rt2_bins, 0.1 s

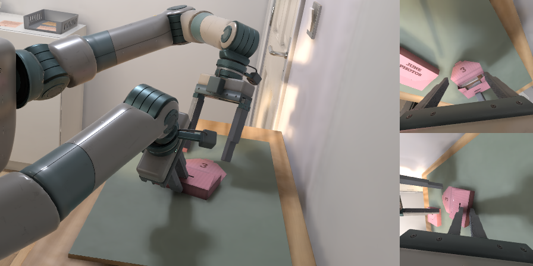R 502 217 35, -12 64 -76, 14 -75 -65, 20. L 482 350 55, 5 -42 -90, 97 -18 14, 110. Base. Camera 925 -502 486, -44 81 -38, 84 52 14

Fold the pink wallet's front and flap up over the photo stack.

0 128 128 128 128 128 128 216 127 133 129 143 126 108 83 128 128 128
